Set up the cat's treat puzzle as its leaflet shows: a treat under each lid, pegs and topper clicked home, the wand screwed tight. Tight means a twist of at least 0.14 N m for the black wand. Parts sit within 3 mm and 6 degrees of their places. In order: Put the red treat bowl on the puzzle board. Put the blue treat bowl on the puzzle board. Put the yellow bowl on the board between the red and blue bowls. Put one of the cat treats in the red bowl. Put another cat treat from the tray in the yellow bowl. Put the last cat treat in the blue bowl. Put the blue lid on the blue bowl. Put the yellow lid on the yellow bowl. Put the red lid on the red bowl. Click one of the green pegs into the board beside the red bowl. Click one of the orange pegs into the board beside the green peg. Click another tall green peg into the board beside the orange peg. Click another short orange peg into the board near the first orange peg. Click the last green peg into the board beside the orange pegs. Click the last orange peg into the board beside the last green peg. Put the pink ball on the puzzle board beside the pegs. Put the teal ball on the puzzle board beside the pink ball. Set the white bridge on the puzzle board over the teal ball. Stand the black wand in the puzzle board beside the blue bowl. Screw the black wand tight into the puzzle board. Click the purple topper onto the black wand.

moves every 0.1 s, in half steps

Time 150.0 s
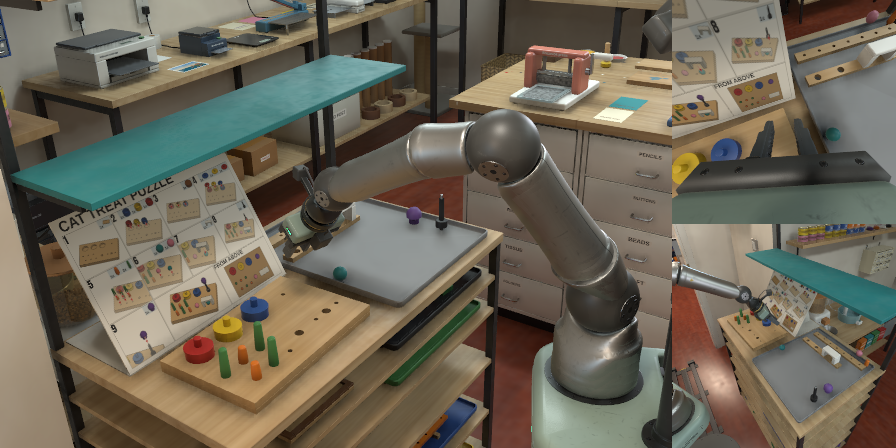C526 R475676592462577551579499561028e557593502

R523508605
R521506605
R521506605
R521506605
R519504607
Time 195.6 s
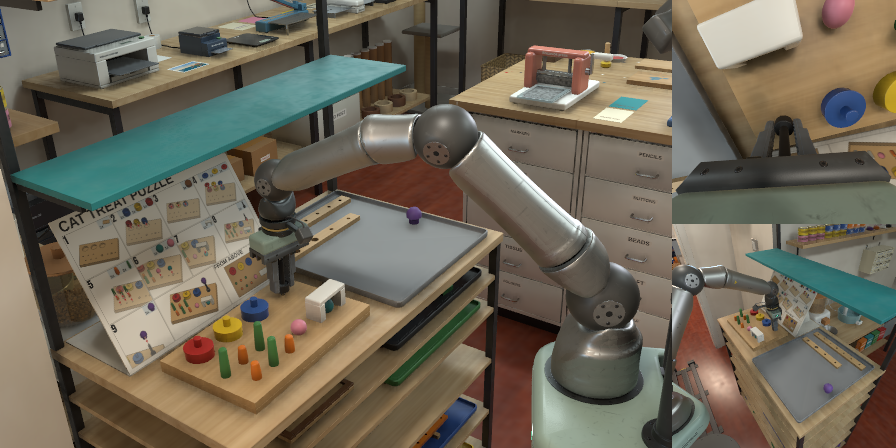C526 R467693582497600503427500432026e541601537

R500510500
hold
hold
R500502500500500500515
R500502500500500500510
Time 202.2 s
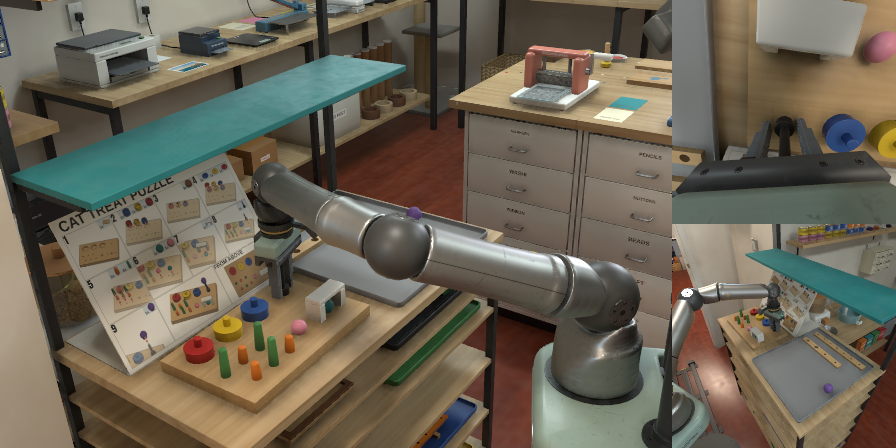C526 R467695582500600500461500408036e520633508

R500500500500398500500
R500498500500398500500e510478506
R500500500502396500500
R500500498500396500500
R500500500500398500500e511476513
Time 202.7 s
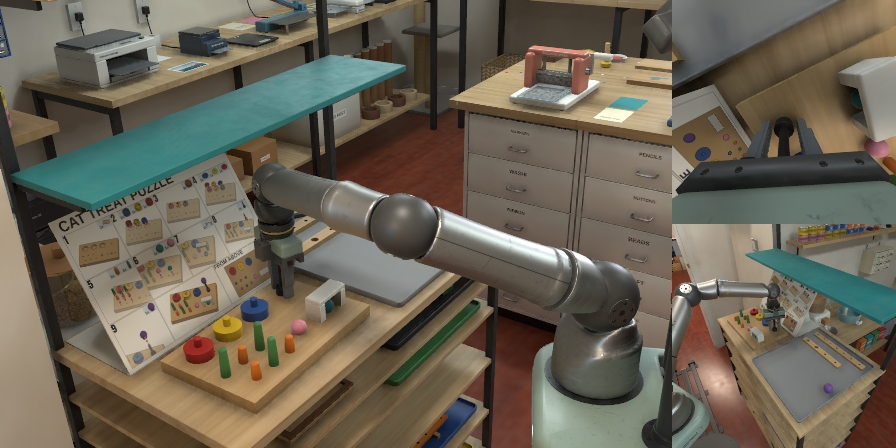C526 R468695582500600500564500423036e523626511

R500500500500398500500
R500500500500396500500e511478513
R500498502500396500500
R500500500500398500500
R500500500500398500500e513476515
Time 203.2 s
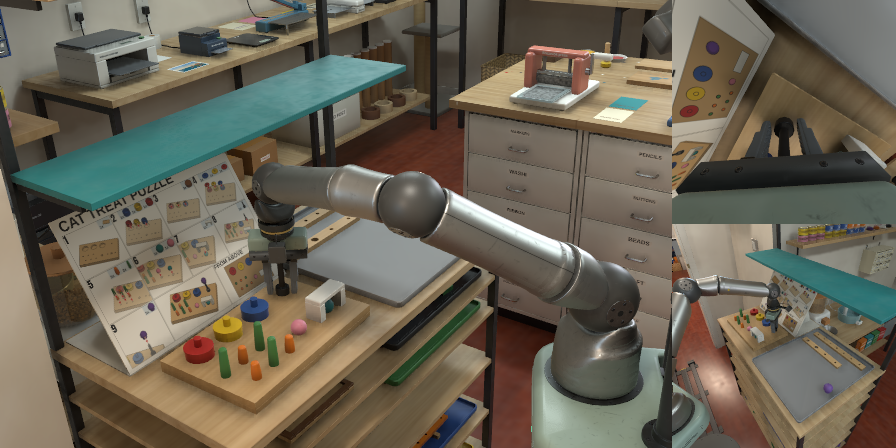C526 R468695582499600500599501510036e526620515

R500500500500398500500
R498500498502396500500
R502498500502396500500e513480517
R500498500500398500500
R500500500500398498500
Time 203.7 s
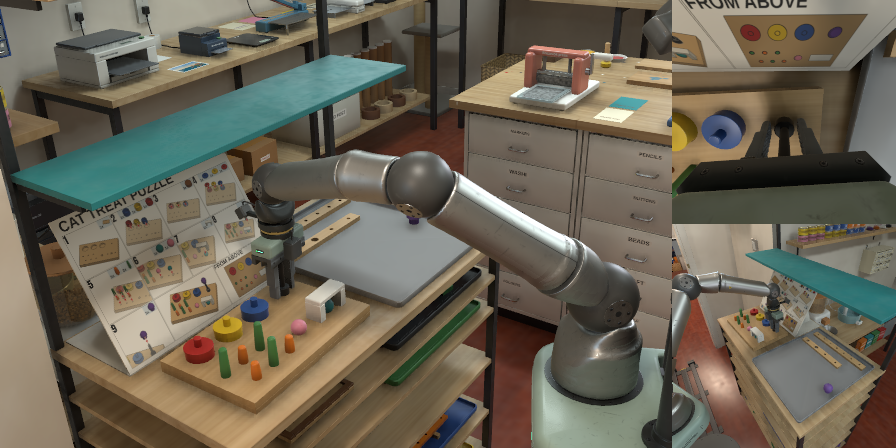C526 R467695582500600500546500589036e530614520

R500500502500398500500
R500500500500398500500e513482521
R500500500502398500500
R500500498500396500500
R500500500500398500500e513486523
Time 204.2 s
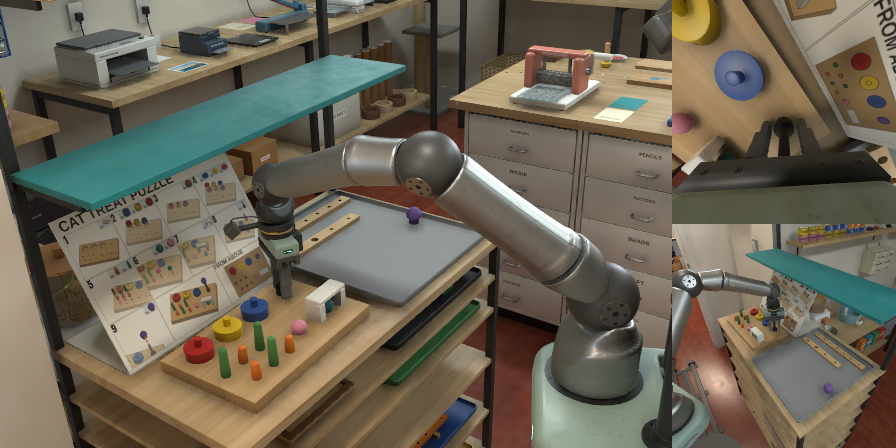C526 R467695582500600500451500587036e534608527

R500498502500398500500
R500500500500398500500
R500500502500396500500
R500500498502396500500e511490519
R500500498502398500500
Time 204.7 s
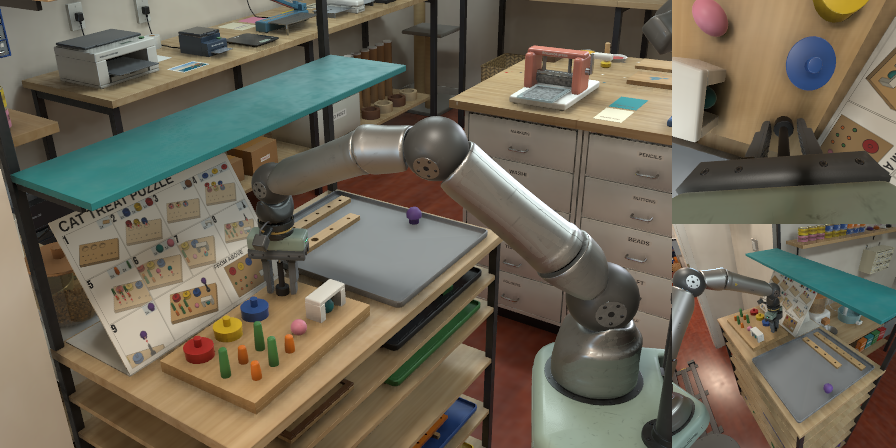C526 R467695582500600500400500507036e537605534

R500500500500398500500
R500500502500398500500
R500500500500398500500e511492521
R500498498500420500500
R500500500500462500500
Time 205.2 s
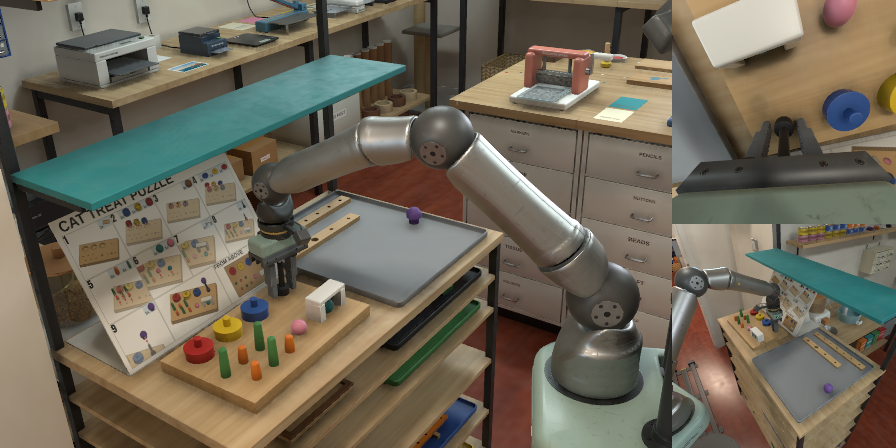C526 R467695582500600500429500430036e540603540

hold
hold
hold
R500500500500500500464
hold
hold
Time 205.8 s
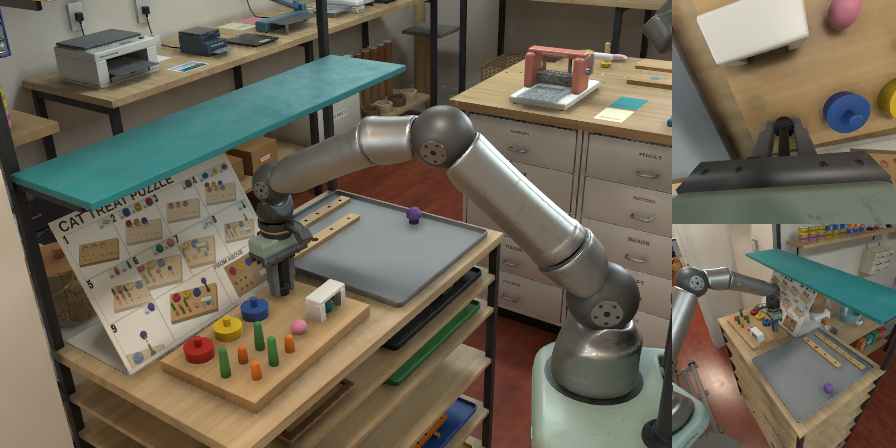C526 R467695582500600500429500429026e541603540

hold
R500500500500524500500
R500500500500566500500
R500500500500594500500
R500500500500602500500e485510471
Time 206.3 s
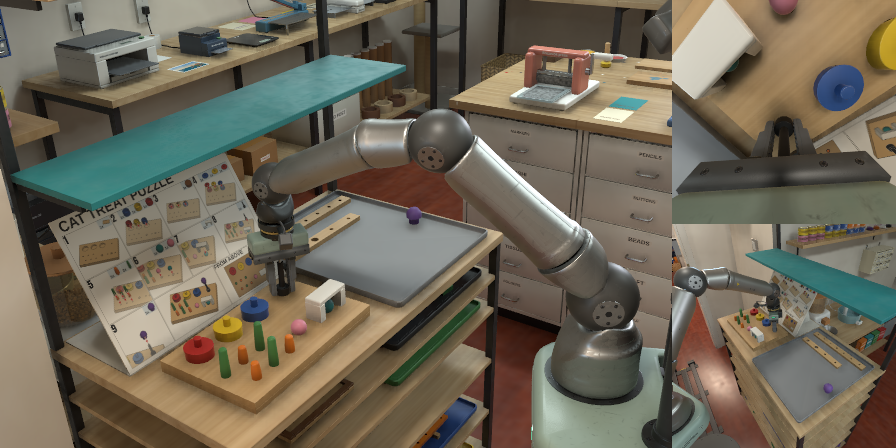C526 R467695582500600500403500474026e540603538

R500500500500602500500
R500500500500602500500
R500500500500604500500
R500500500500604500500e485512471
R500500500500602500500
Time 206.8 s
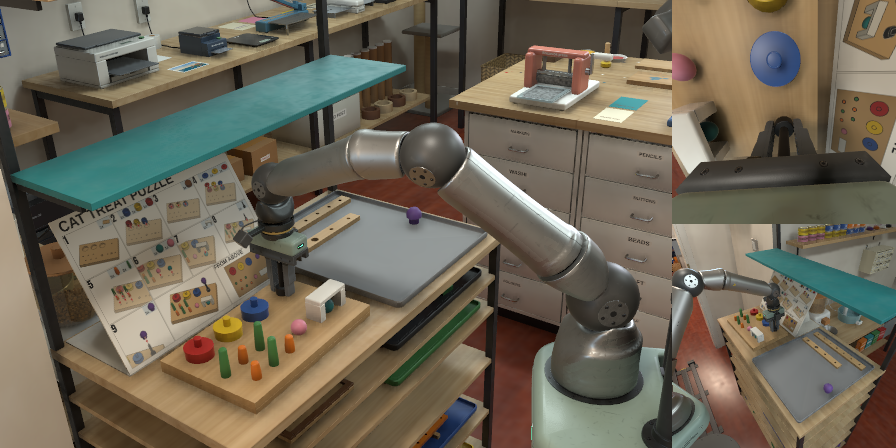C526 R468695582500600500426500567026e536606530

R500500500500602500500
R500500500500604502500e487516473
R500500500500604502500
R500500500500602500500
R500500502500602500500e485520475
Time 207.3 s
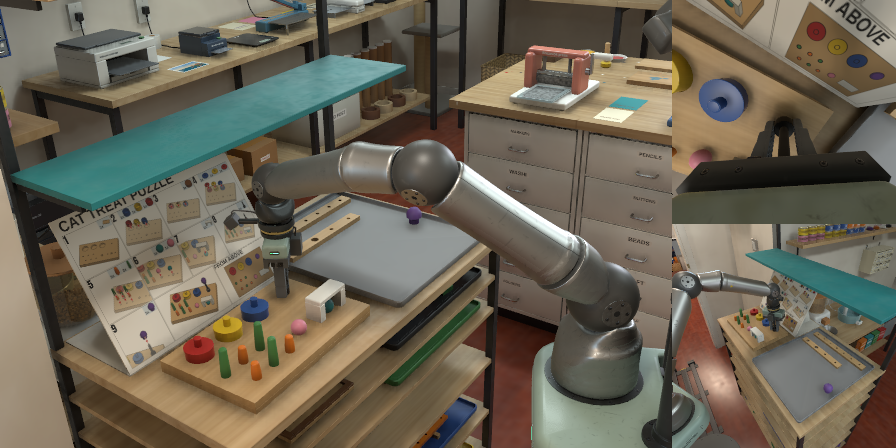C526 R468695582500600500514500599026e532611524

R500500502500604500500
R500500502500604500500
R500500502500602500500e485522477
R500500502500602500500
R500500502500602500500
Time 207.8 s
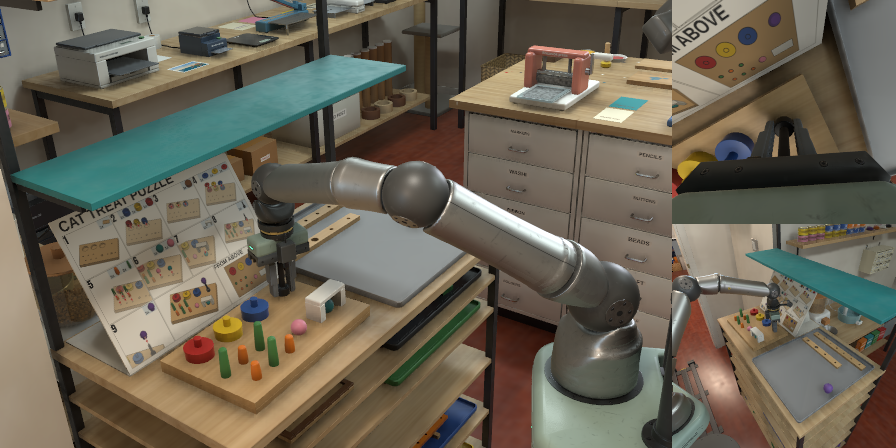C526 R468695582500600500590500543026e528616517

R500500502500604500500e487524479
R500500502500604502500
R500500502500602500500
R500498502500602500500e487528483
R500498502502604500500
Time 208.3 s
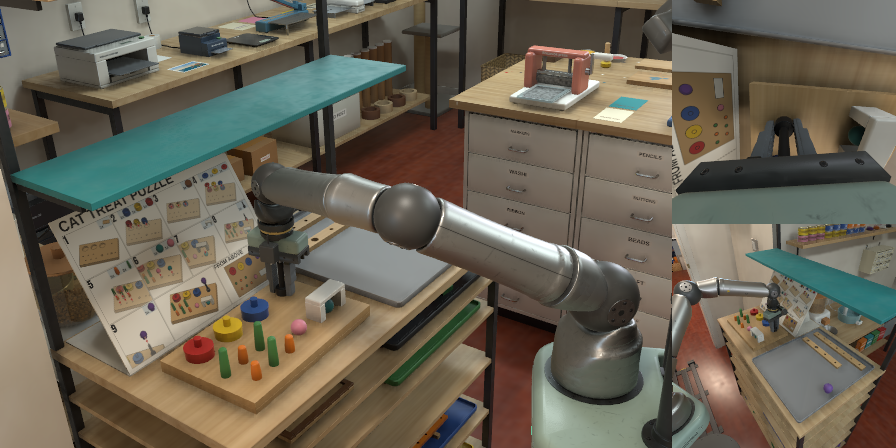C526 R467695582500600500585500448026e524623513

R500498502502604500500
R500498502500604500500e489526485
R500498502500604500500
R500498502500604500500
R500498502500602500500e493526488
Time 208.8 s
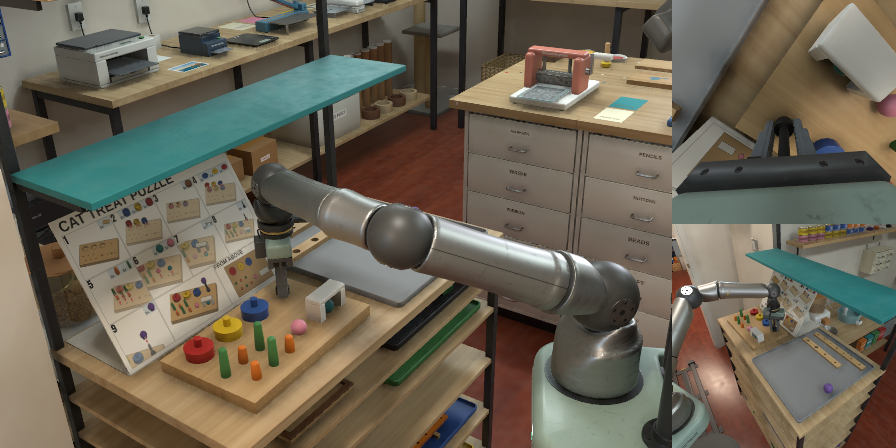C526 R467696582500600500503500400026e521630510

R500498500500602500500
R500498500500604500500
R500498500500604500500e492524492
R500498500500580500500
R500498500500536500500
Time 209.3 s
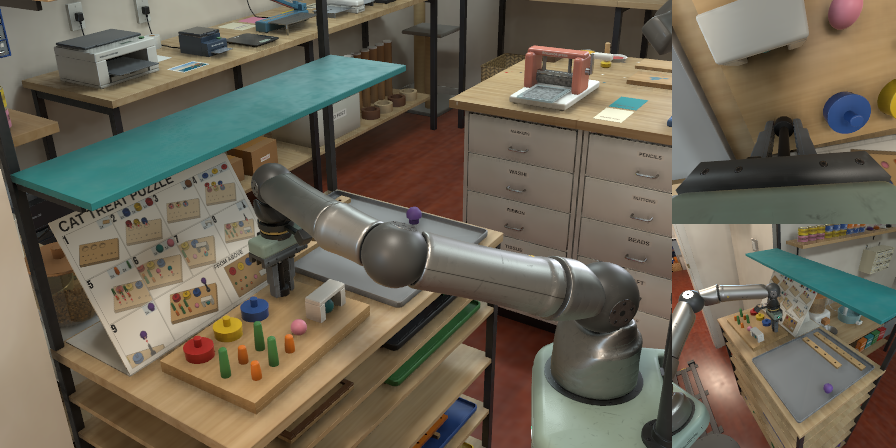C526 R467696582500600500427500431026e519636507

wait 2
R500498500500500500500
hold
R500498500500500500515
R500498500500500500510
hold
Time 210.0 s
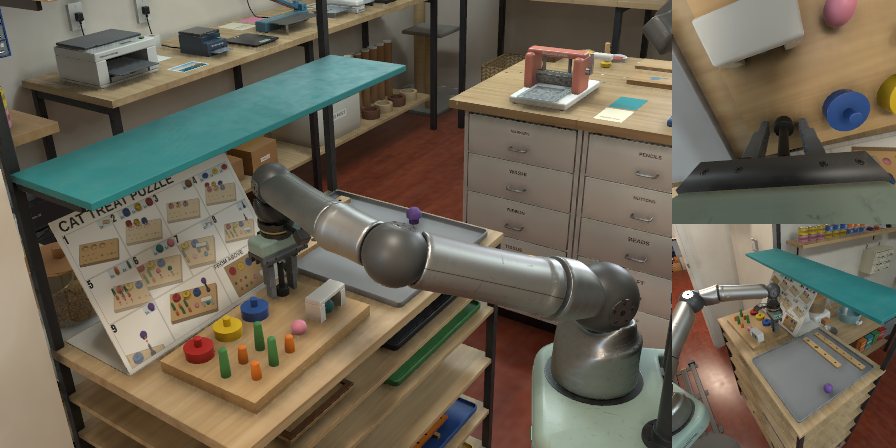C526 R467695582500600500427500432037e519636507

hold
R502500500500476500500
R500500500500434500500e504488502
R500500500500408500500
R500502500500400500500
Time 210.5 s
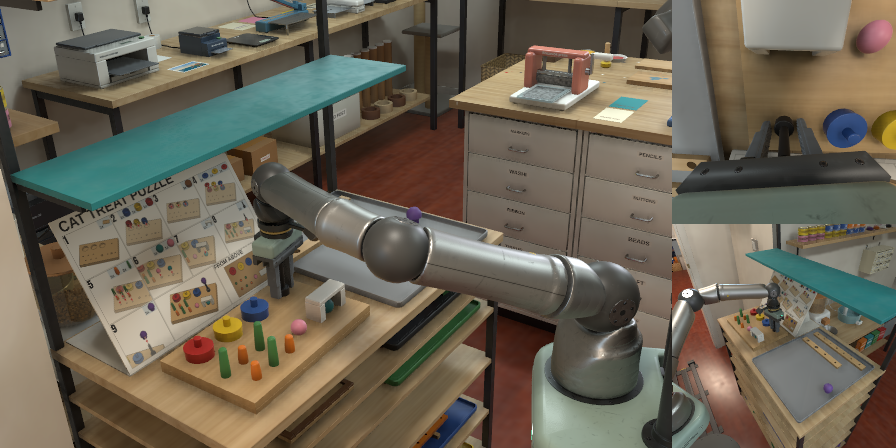C526 R467695582500600500461500408036e520634508

R500500500500396500500e510478506
R500498500500396500500
R500500500500398500500e510478506
R500498500500398500500
R500500500500398500500
